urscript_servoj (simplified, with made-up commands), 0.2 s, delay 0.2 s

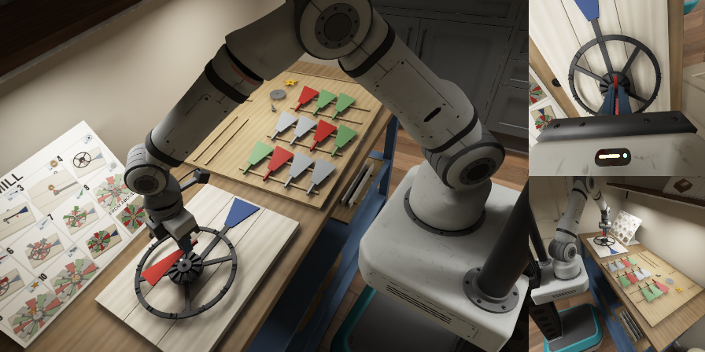R joints -47 34 95 0 51 -37, 448 413 115, -1 0 -100, -99 11 1, 5. Torso joints 512. Base. Camera -30 615 744, 51 -50 -70, -78 -61 -13
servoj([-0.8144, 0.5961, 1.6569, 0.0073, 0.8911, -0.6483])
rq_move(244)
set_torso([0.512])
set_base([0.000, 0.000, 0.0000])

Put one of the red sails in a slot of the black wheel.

servoj([-0.8760, 0.7290, 1.4893, 0.0083, 0.9224, -0.7731])
rq_move(255)
set_base([0.000, 0.000, 0.0001])
